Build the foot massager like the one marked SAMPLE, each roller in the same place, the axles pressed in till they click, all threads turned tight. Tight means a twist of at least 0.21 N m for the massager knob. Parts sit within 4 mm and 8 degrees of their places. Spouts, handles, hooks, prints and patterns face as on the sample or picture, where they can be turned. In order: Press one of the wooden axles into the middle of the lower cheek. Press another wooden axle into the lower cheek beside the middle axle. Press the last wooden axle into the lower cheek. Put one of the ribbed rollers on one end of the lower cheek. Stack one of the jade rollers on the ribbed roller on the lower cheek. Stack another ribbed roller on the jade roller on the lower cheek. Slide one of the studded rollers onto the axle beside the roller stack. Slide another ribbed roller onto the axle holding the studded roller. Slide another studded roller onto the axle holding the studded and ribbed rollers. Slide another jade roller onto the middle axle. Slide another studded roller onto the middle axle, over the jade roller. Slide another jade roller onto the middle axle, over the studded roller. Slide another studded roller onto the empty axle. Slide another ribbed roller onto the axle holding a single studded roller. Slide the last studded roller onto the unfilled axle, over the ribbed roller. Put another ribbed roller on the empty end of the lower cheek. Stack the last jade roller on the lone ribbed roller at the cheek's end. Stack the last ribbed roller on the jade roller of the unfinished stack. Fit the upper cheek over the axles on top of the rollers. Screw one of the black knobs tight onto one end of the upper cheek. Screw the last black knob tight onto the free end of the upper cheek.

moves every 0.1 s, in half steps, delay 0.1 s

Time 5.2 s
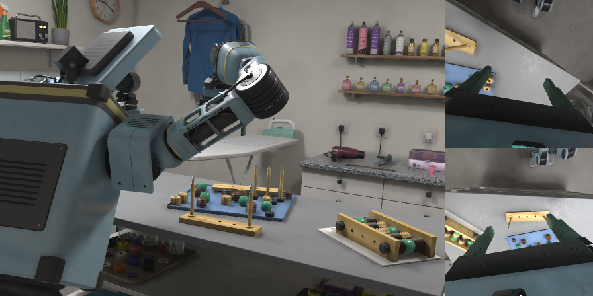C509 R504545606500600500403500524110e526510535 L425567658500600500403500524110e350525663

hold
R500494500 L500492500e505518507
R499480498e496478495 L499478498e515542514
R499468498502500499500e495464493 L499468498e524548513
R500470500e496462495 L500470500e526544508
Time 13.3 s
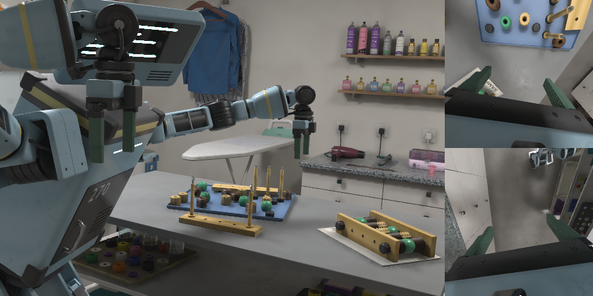C509 R458539464500600500523500597110e387503442 L574574698502600499539500592110e501538682

L455518601503504501500
L459516582
L467512562501502502500
L475508545
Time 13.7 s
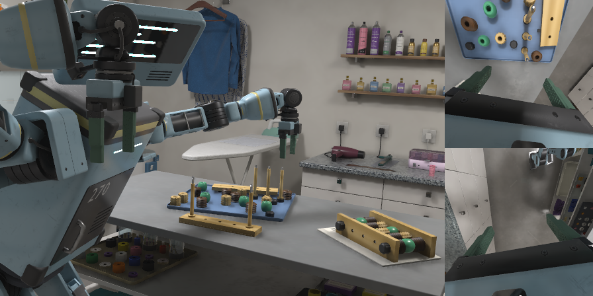C509 R458539464500600500523500597110e387503442 L564577718501600500541500591110e495540689

L485504524
L493502511
hold
hold
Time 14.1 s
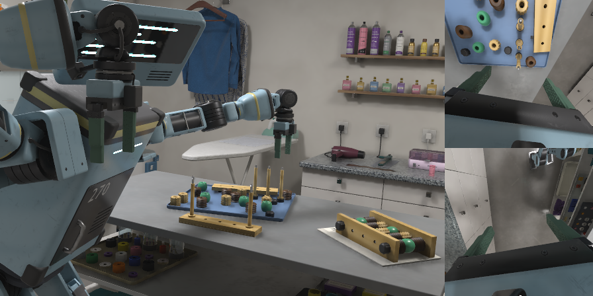C509 R458539464500600500523500597110e387503442 L561578723501600500542500591110e493540691

hold
hold
L501518497501500502460
L501538497501500502460e491512510
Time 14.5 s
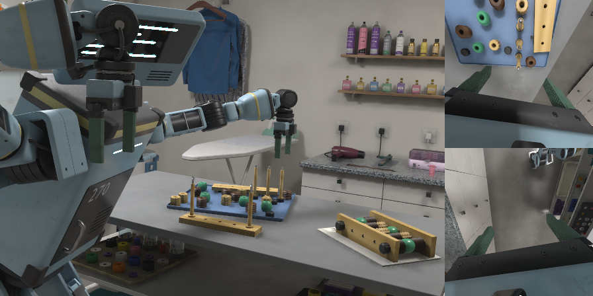C509 R458539464500600500523500597110e387503442 L561578723500600500542500591109e493540691

L502566499500500500460
L500584500499500498460
L500588500500500500463
L500576500
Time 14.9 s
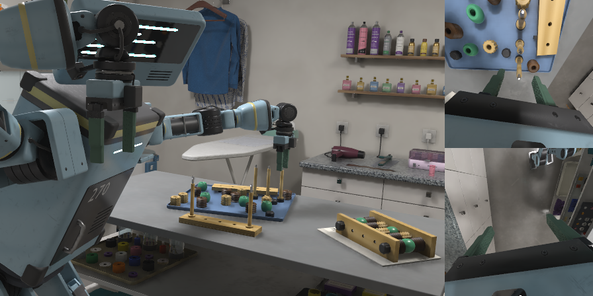C509 R458539464500600500523500597110e387503442 L561593723500600500542500591051e491546693

L501554497
L500534500
L500516500
hold
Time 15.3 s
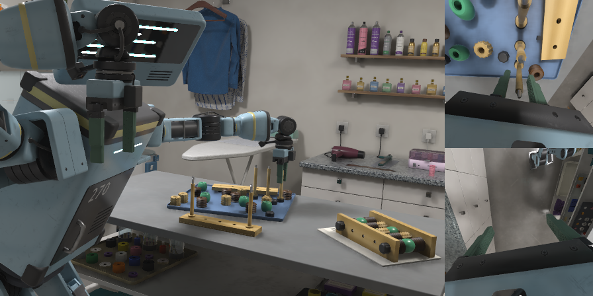C509 R458539464500600500523500597110e387503442 L561604723500600500542500591036e490551694

L500500500
hold
L500500500500500500464
hold
hold
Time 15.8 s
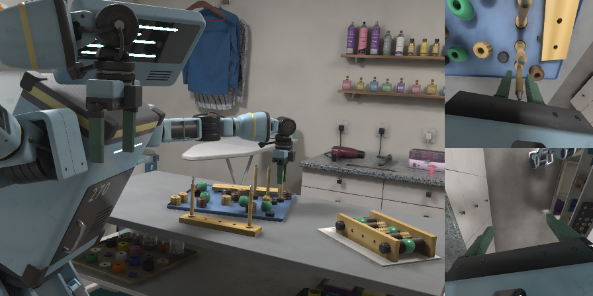C509 R458539464500600500523500597110e387503442 L561604722500600500542500591014e490551694

hold
L500498500
L500484500
L499470498
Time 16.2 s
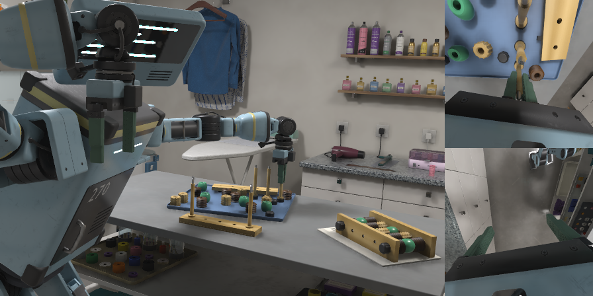C509 R458539464500600500523500597110e387503442 L561604723500600500542500591011e490551694

L491458486
L480454473
L468462456
L457474439498500501500
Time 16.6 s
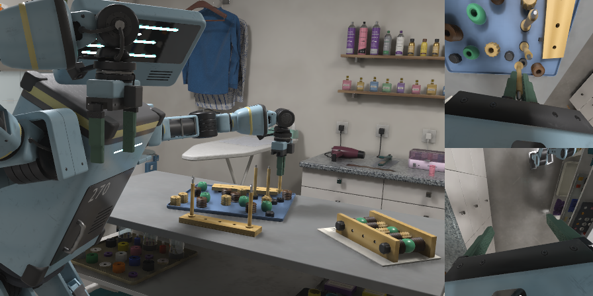C509 R458539464500600500523500597110e387503442 L559595718500600501542499591011e486549697

L447482427
L441486417
L437488410
L436490408
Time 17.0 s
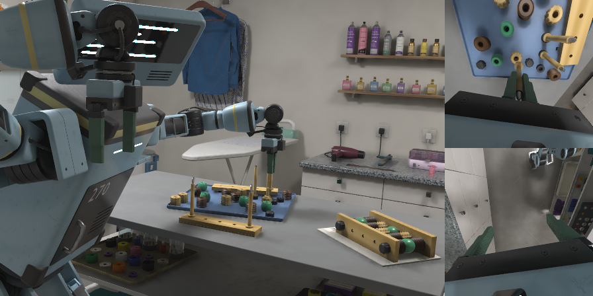C509 R458539464500600500523500597110e387503442 L548591702501600501542499591011e473549706

L436490408
L438490407
L438490407
L436490408
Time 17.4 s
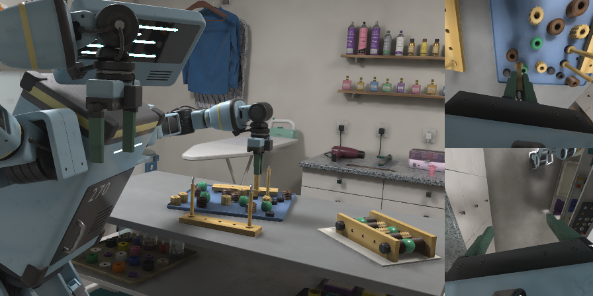C509 R458539464500600500523500597110e387503442 L533588680501600501542499591011e464548710

L437490410
L438490407
L438488407
L437488405
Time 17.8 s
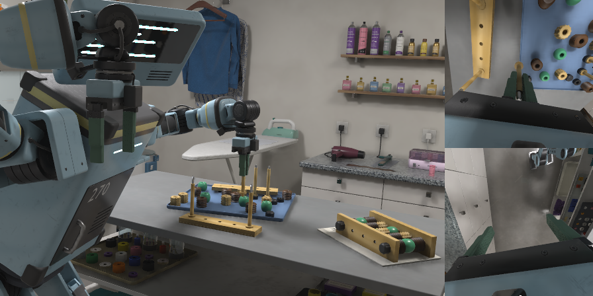C509 R458539464500600500523500597110e387503442 L521586663501600501542499591011e463548710

L439490409e530494489
Re500496500 L440492413499500503500e535490486
L450498424e539490484
L464506445
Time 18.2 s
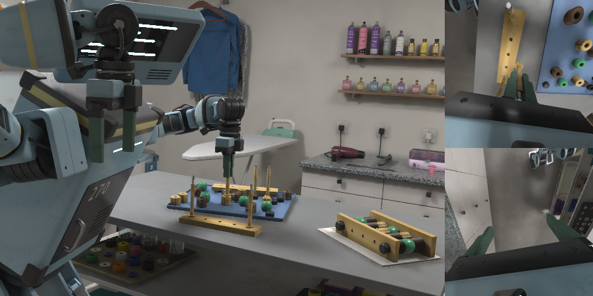C509 R458539464500600500523500597110e387502442 L508584644501600501542499591011e468547708

L480512467
L491518486
L499520496
L501516502
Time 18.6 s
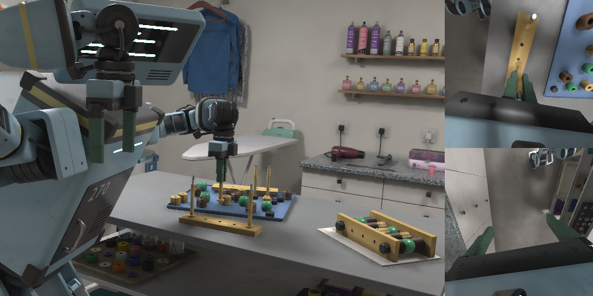C509 R458539464500600500523500597110e387503442 L504587638500600500542500591011e472547706

L500510500
L500506500
L502504499
hold
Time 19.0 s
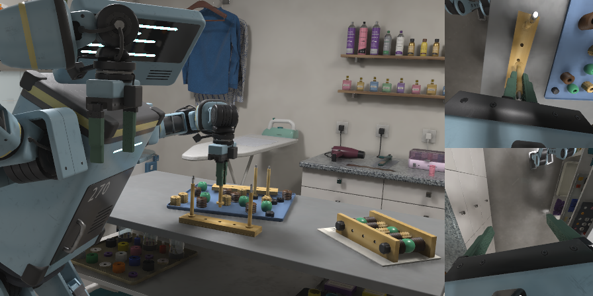C509 R458539464500600500523500597110e387503442 L505589638500600500542500591011e472547707

hold
hold
L499518498
L501536497
L501548497
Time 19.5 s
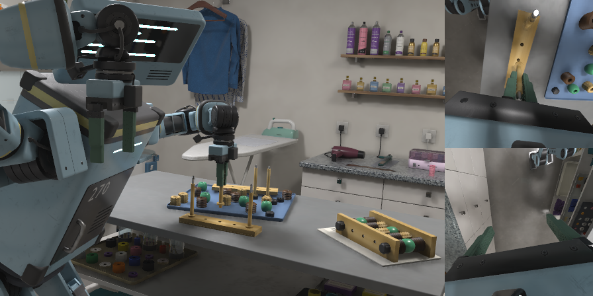C509 R458539464500600500523500597110e387503442 L505591638500600500542500591011e472548706

L502550499
L500542500
L500530500
L500522500
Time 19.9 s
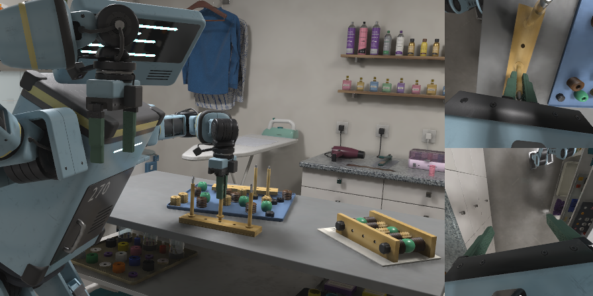C509 R458539464500600500523500597110e387503442 L505601638500600500542500591011e472550707

L500518500
L500512500
hold
hold
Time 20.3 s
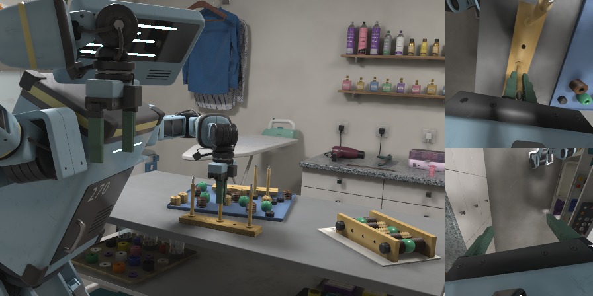C509 R458539464500600500523500597110e387503442 L505604638500600500542500591011e471550707

L500516500
L500522500
L500528500
L503534501
L503536501
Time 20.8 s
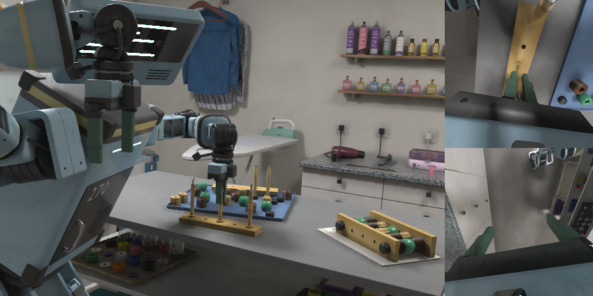C509 R458539464500600500523500597110e387503442 L505604638501600501542499591011e471550707

hold
L501530502
L501522502
L500510500
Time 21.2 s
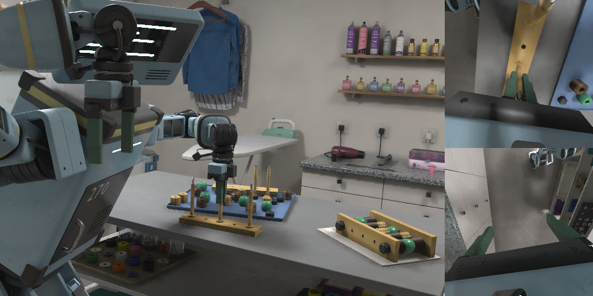C509 R458539464500600501523500597110e387503442 L505604638500600500542499591011e471551707

L500498500
L500494500
L500494500
hold
